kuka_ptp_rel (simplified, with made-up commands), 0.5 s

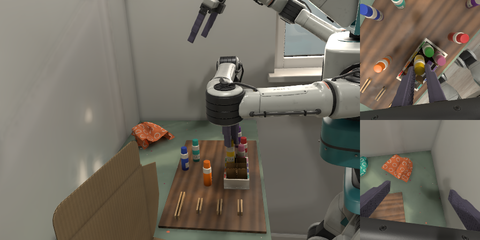R joints 118 26 -83 60 -94 95 -146, 642 -210 441, 50 0 -87, 0 -100 0, 128. L joints 90 30 -87 107 -88 93 -131, 410 90 136, -2 0 -100, -47 -88 1, 22. Torso joints 351. Base. Camera 95 1050 631, 43 -82 -37, -90 -44 -7

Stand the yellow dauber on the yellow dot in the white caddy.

R: PTP_REL {A1 -0.01, A2 -0.04, A3 -0.01, A4 -0.05, A5 -0.01, A6 -0.01, A7 -0.02}
L: PTP_REL {A1 -3.19, A2 -0.06, A3 -2.28, A4 -0.19, A5 -3.75, A6 -2.82, A7 -0.23}
L: GRIP(36.5)
